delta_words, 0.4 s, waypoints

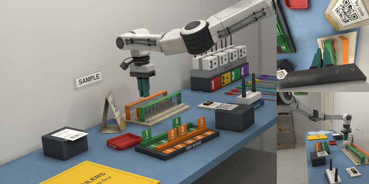R -14 473 1799, 1 100 0, -76 1 65, 9. Base. Camera 607, -2 25 97, 100 8 0

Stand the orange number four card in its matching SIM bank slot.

R left 26 down 30 away 50 ccw 1 tipleft 1 open 1 B500500500
